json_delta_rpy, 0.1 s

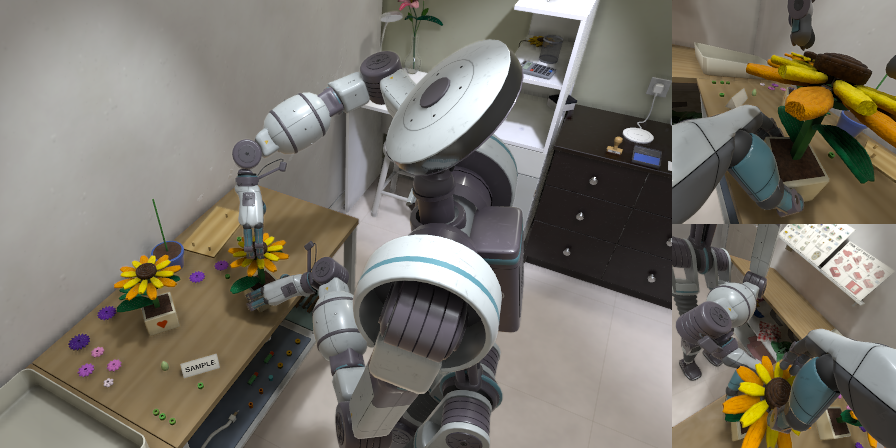R 554 -223 239, -1 0 -100, -31 95 0, 72, tips 21 12 154, 34 104 155, 9 104 155. L 545 -214 48, 63 -38 -67, -52 -85 0, 85, tips 22 -2 153, 30 -108 155, 6 -108 154. Base. Camera -23 796 1271, 24 -73 -64, -95 -31 0

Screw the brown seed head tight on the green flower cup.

{"right": {"position": {"x": 0.2, "y": -0.2, "z": -3.2}}, "left": {"grip": 0.59}}
